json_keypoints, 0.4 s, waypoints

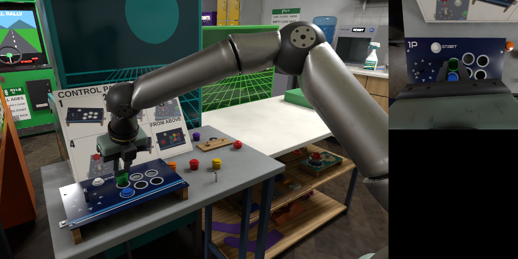R 588 334 98, 36 3 -93, 9 -100 0, 23. Base. Camera -17 490 456, 78 -50 -38, -54 -84 -1
{"arm": {"points": [544.4, 329.9, 209.9, 586.2, 354.9, 98.2, 590.1, 312.4, 98.3]}, "base": [0.0, 0.0, 0.000]}

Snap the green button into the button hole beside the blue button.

{"arm": {"points": [545.1, 328.7, 197.9, 587.8, 342.5, 86.1, 589.7, 322.5, 86.2]}, "base": [0.0, -0.1, 0.000]}
